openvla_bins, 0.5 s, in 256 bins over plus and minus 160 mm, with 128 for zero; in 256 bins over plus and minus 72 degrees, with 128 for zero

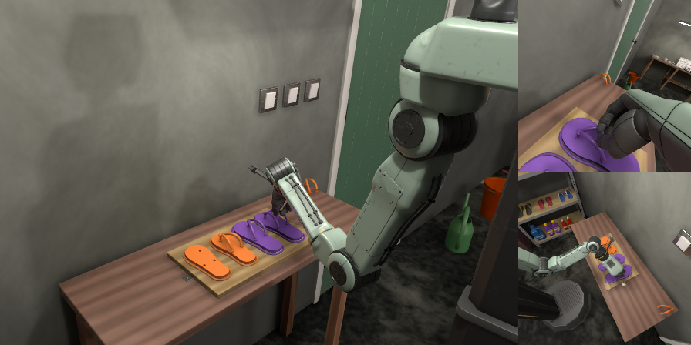R 65 130 1450, -26 78 57, 62 -32 72, 0, tips 20 48 146, 30 65 148, 8 68 148, -13 49 80. Camera 1616, 5 -90 -43

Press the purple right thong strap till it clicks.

129 112 121 128 128 128 68 128 122 129 129 134 130 127 132 129 128 128 128
